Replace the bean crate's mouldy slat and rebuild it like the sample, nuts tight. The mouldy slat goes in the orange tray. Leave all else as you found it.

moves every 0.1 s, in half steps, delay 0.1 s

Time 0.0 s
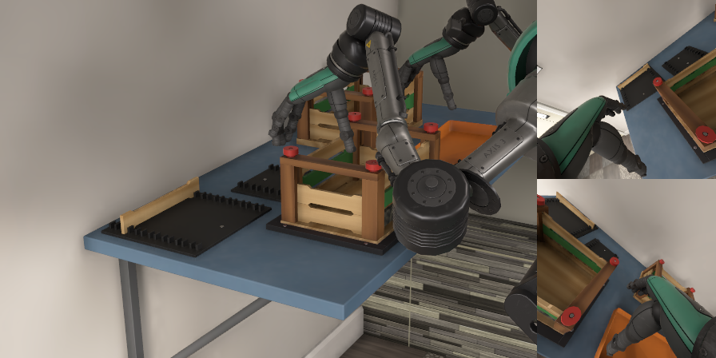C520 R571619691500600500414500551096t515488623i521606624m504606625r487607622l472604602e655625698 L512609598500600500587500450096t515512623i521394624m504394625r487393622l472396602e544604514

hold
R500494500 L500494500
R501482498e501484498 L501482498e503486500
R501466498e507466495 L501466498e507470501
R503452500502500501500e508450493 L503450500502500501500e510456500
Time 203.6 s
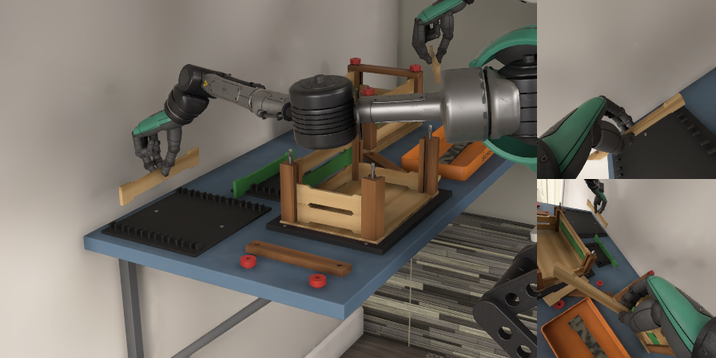C520 R580603723500600500401500514002t514537624i523554625m506555625r490539558l478542551e684582711 L439637654493600504585508448003t515463624i524446626m507445626r491462559l479460555e514588571

L520398498e497454487
L549424496498500499500e494468472
L579450494497500497500e495478452
L597476494498500496500e495486449
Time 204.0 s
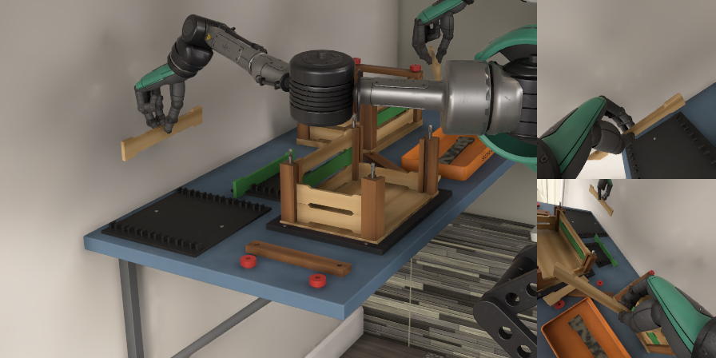C520 R580604723500600500401500514002t514537624i523554625m506555625r490539558l478542551e684582711 L444617654493600504585508448003t515463624i524446626m507445626r491462559l479460555e513578568

L606494493498500496500e496494453
L609502493498500496500e498496458
L609502493498500496500
L609502493497500495500
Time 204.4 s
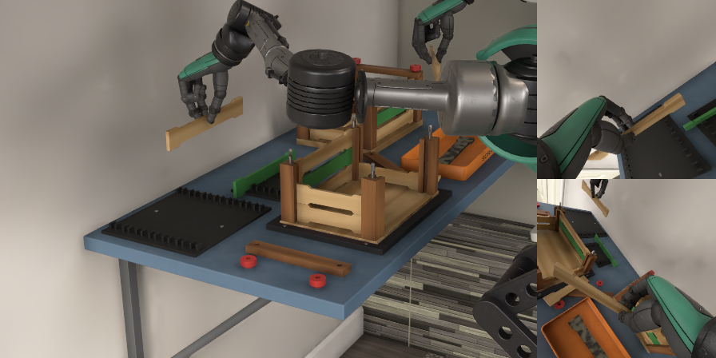C520 R580604723500600500401500514002t514537624i523554625m506555625r490539558l478542551e684582711 L466613653495600503585506448003t515463624i524446626m507445626r491462559l479460555e512576557

L609500495497500495500
L609502495
L610502494497500495500e501490498
L609502493e502486504
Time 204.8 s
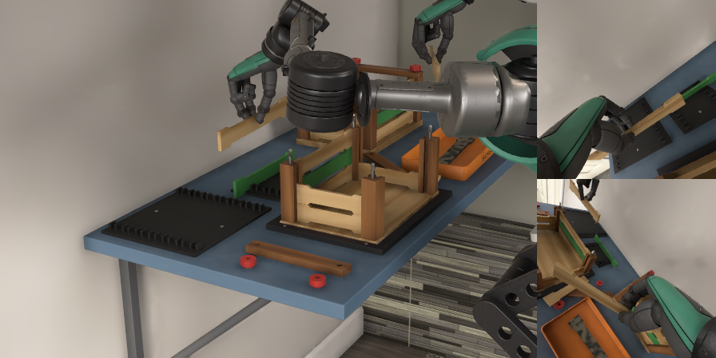C520 R580603723500600500401500514002t514537624i523554625m506555625r490539558l478542551e684582711 L488614652497600501585503448003t515463624i524446626m507445626r491462559l479460555e512576553

L607500494497500495500
L609502495
L609502495498500496500
L610502494497500495500e500490531
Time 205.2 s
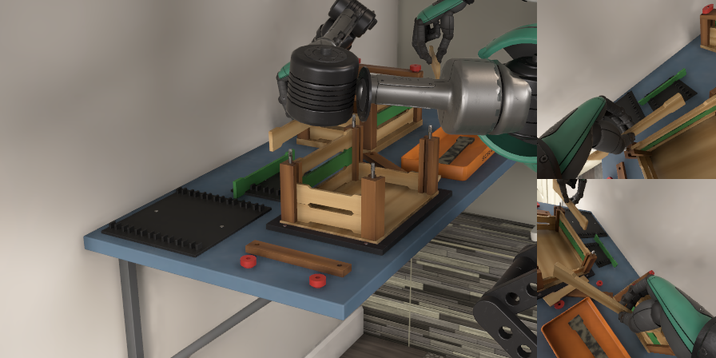C520 R580603723500600500401500514002t514537624i523554625m506555625r490539558l478542551e684581711 L511614650499600500585500448003t515463624i524446626m507445626r491462559l479460555e512574555

L610502494e503486541
L610502494e504488547
L606506493498502496500e507492552
L593520483
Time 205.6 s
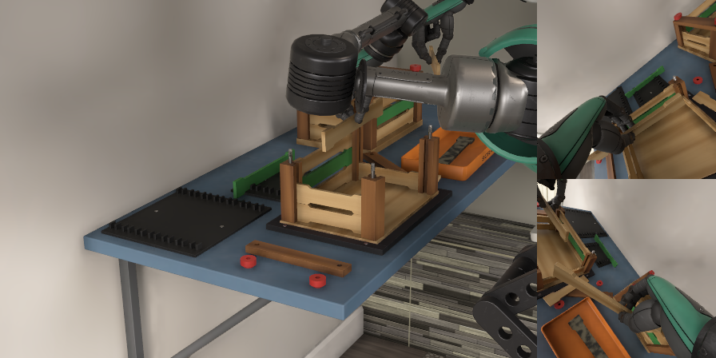C520 R580604723500600500401500514002t514537624i523554625m506555625r490539558l478542551e684582711 L534614649501600498585498448003t515463624i524446626m507445626r491462559l479460555e513572562

L578534473497500497500
L558538472
L538530479
L517516488
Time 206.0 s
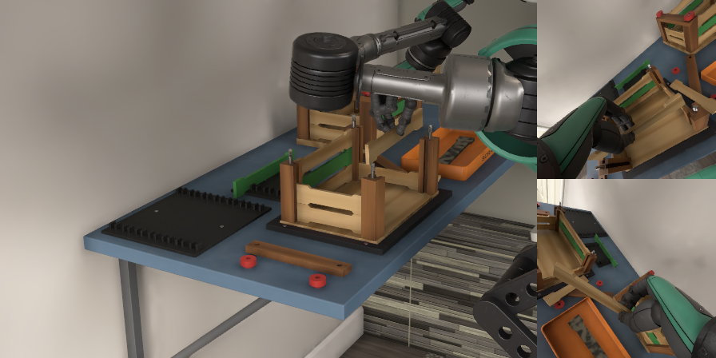C520 R580604723500600500401500514002t514537624i523554625m506555625r490539558l478542551e684582711 L551620644503600497585496448003t515463624i524446626m507445626r491462559l479460555e514573570

hold
hold
hold
L502504501495500496500e500490500
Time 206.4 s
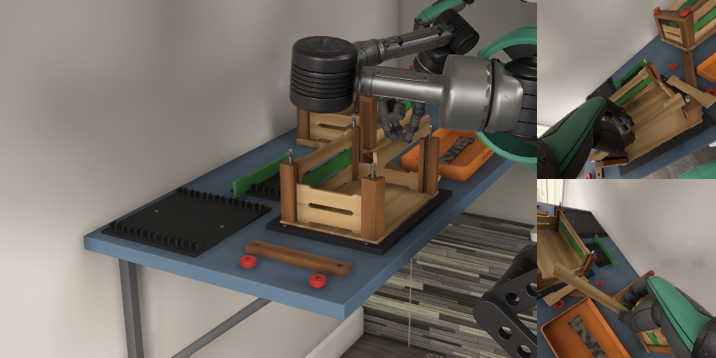C520 R580604723500600500401500514002t514537624i523554625m506555625r490539558l478542551e684582711 L553622643503600497585496448003t515463624i524446626m507445626r491462559l479460555e514574570

L500510503491498495500e502484507
L499508502e503482505
L500506500e503486503
L500504500e500490497
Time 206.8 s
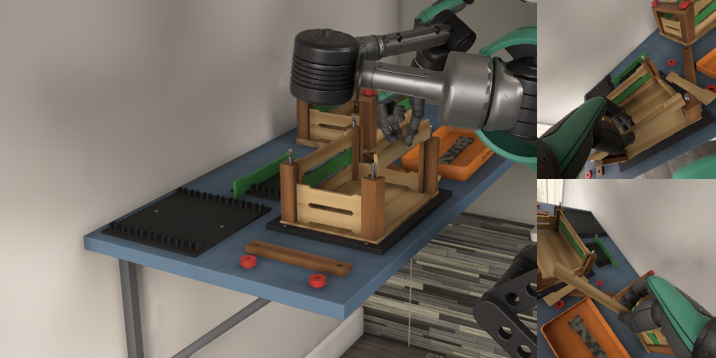C520 R580604723500600500401500514002t514537624i523554625m506555625r490539558l478542551e684582711 L553623643505600493585492449003t515463624i524446626m507445626r491462559l479460555e514572571

L500506500
L500504500
L500504500
L500502500503502503500
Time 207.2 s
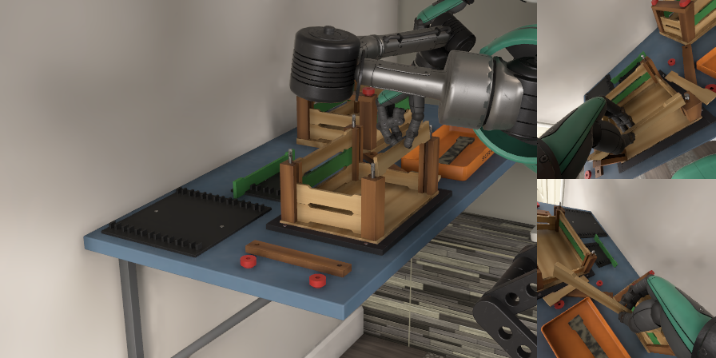C520 R580604723500600500401500514002t514537624i523554625m506555625r490539558l478542551e684582711 L553625643505600493586492449003t515463624i524446626m507445626r491462559l479460555e514571571

L501504498505502507500
L503506497505500509500
L504506498507500511500
hold
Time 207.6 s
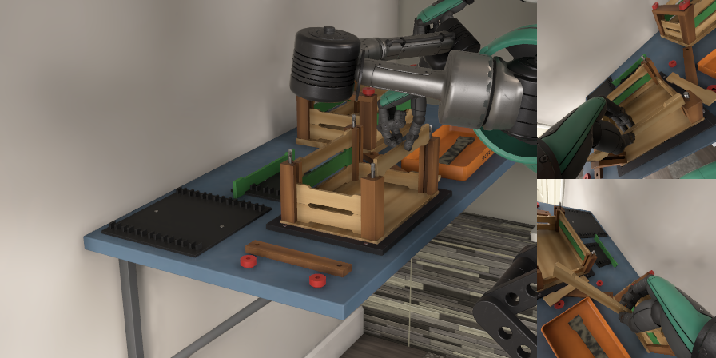C520 R580603723500600500401500514002t514537624i523554625m506555625r490539558l478542551e684582711 L553626643501600495585496448003t515463624i524445626m507445626r491462559l479460555e514571571

hold
hold
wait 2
L500500500
L498502499
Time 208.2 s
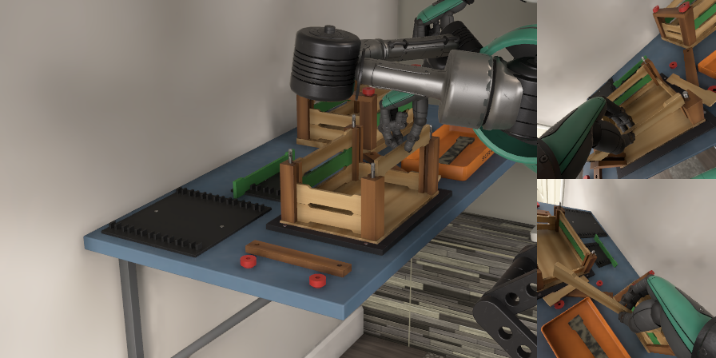C520 R580604723500600500401500514002t514537624i523554625m506555625r490539558l478542551e684582711 L553626643498600497585500448003t515463624i524446626m507445626r491462559l479460555e515571572

hold
L500500500
hold
L500502500
L501516498500500503500
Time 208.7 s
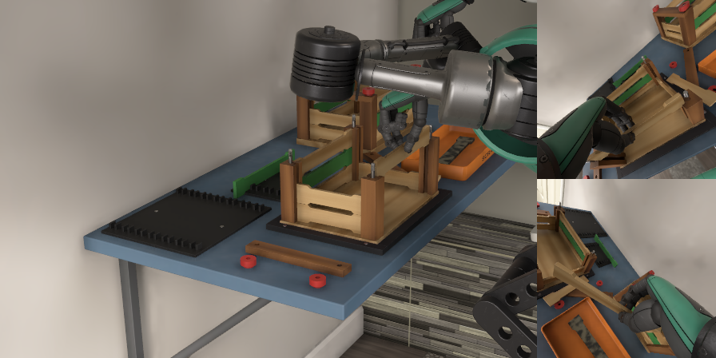C520 R580604723500600500401500514002t514537624i523554625m506555625r490539558l478542551e684582711 L553627643499600497585500448003t515463624i524446626m507445626r491462559l479460555e515571572

L501532498
L500550500
L500562500502500501500
L502568501e502526514
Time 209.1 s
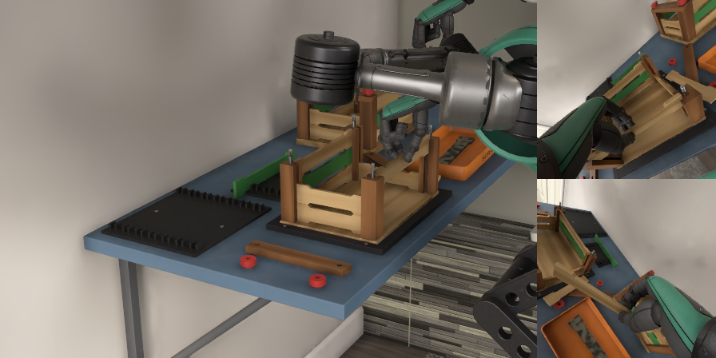C520 R580604723500600500401500514002t514537624i523554625m506555625r490539558l478542551e684582711 L553631643497600497585501448003t515463624i524446626m507445626r491462559l479460555e514574573

L502566501502502501500
L500558500502502501500
L501550498503500503500
L502538501
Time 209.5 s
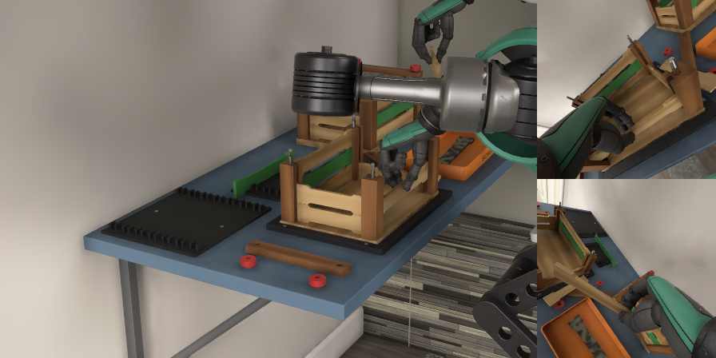C520 R580604723500600500401500514002t514537624i523554625m506555625r490539558l478542551e684582711 L553645643496600498585502447003t515463624i524446626m507445626r491462559l479460555e514580575

L502526501
hold
hold
hold
